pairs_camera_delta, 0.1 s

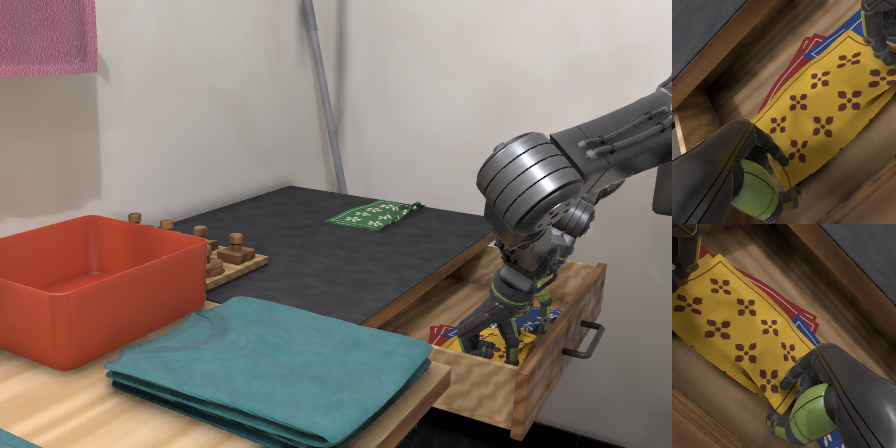R 356 192 1323, 20 97 13, -90 13 40, 17, tips 15 24 124, 15 69 125, 6 43 74, -10 40 66, -21 39 59. L 257 236 1156, 21 97 13, 75 -7 -66, 15, tips 15 -25 124, 15 -68 125, 7 -43 74, -10 -40 66, -21 -39 59. Base. Camera 1201, 2 -96 -27

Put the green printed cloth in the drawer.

R: position x=-2 y=-18 z=-3 grip=+1 thumb thumb_x=+0 thumb_y=+0 thumb_z=+0 index index_x=+0 index_y=+0 index_z=+0 middle middle_x=+0 middle_y=+0 middle_z=+0 ring ring_x=+0 ring_y=+0 ring_z=+0 little little_x=+0 little_y=+0 little_z=+0 | L: position x=-2 y=-17 z=-3 thumb thumb_x=+0 thumb_y=+0 thumb_z=+0 index index_x=-1 index_y=+0 index_z=+0 middle middle_x=+0 middle_y=+0 middle_z=+0 ring ring_x=+0 ring_y=+0 ring_z=+0 little little_x=+0 little_y=+0 little_z=+0
